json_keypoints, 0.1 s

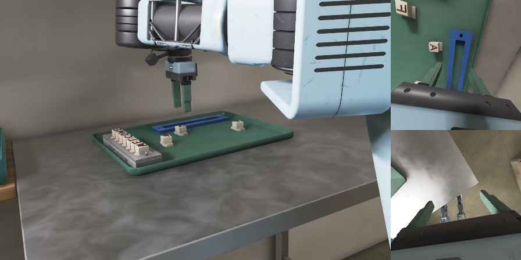R 406 -148 268, 0 0 -100, 0 -100 0, 110. L 627 394 67, 0 0 -100, 95 32 0, 64. Base. Camera -366 417 263, 96 -5 -26, -7 -100 -5
{"right": {"points": [406.4, -147.9, 387.8, 406.4, -82.9, 267.7, 406.4, -212.9, 267.8]}, "left": {"points": [626.1, 393.4, 187.0, 666.1, 407.3, 67.2, 586.9, 380.4, 66.8]}, "base": [0.0, 0.0, 0.000]}

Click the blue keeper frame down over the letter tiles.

{"right": {"points": [406.2, -147.7, 387.8, 406.2, -82.7, 267.8, 406.1, -212.7, 267.8]}, "left": {"points": [636.3, 382.3, 177.1, 674.5, 400.6, 57.3, 598.7, 365.2, 57.0]}, "base": [-0.1, -0.1, 0.000]}
